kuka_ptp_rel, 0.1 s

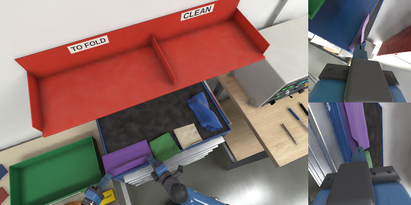R joints -46 8 96 -33 -52 -45, 548 135 28, 84 25 -48, 50 0 87, 2. L joints 43 14 82 73 -94 16, 547 356 34, 62 -72 -30, 33 -10 94, 2. Torso joints 740. Base. Camera 390 156 991, 42 -14 -90, -37 -93 -2

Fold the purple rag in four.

R: PTP_REL {A1 0.03, A2 0.03, A3 -0.06, A4 0.04, A5 0.01, A6 -0.03}
R: GRIP(12.8)
L: PTP_REL {A1 -0.05, A2 -0.05, A3 0.13, A4 -0.21, A5 0.13, A6 -0.33}
L: GRIP(12.8)
